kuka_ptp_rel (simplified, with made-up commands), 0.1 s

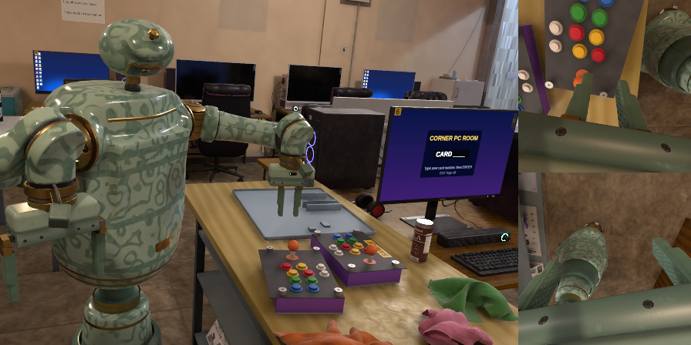R joints -41 77 70 131 158 -146 114, 274 -436 1111, 0 1 -100, -40 -92 -1, 110. L joints 84 41 -70 116 134 -132 -119, 419 165 1060, 1 0 -100, -87 -49 -1, 29. Torso joints 361. Base. Camera 765 -868 1463, -37 89 -27, 91 41 7

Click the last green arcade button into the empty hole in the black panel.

R: PTP_REL {A1 -0.08, A2 0.02, A3 0.22, A4 0.02, A5 0.23, A6 -0.15, A7 0.17}
L: PTP_REL {A1 0.18, A2 0.29, A3 0.52, A4 0.69, A5 1.15, A6 -0.83, A7 1.02}
